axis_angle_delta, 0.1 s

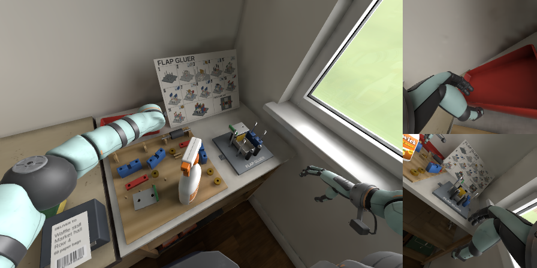R 235 -466 819, 17 -1 -98, 98 -8 18, 64, tips 13 1 105, 18 78 105, 4 77 105. L 690 40 761, 18 16 -97, -70 -67 -24, 38, tips 13 -14 104, 18 -65 105, 4 -65 105. Base. Head -22 36. Camera 202 -35 1259, 58 -30 -76, -36 -93 9

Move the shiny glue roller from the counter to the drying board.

right position: 0.0 0.0 0.0; gripper: 6.4; thumb: 0.0 0.0 0.0; index: 0.0 0.0 0.0; middle: 0.0 -0.1 0.0
left position: 0.0 0.1 2.0; rotation: 0.40 0.86 0.32 0.1; gripper: 3.7; thumb: -0.1 0.0 0.0; index: 0.0 0.0 0.0; middle: 0.0 0.0 0.0
base: 0.0 0.0 0.0
head: 0.2 0.1
